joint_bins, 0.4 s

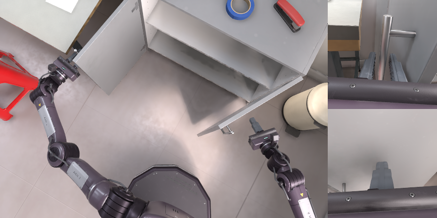R joints 64 58 -80 106 -21 -6 75, 594 -87 707, 58 64 -50, 74 -67 0, 0. L joints 4 65 7 34 -40 55 32, 493 715 679, 97 -19 -13, -19 -98 1, 25. Torso joints 467. Camera 302 187 1913, 12 7 -99, 49 -87 0

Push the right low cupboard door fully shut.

128 128 128 128 128 128 128 0 103 127 159 136 114 126 118 57 128
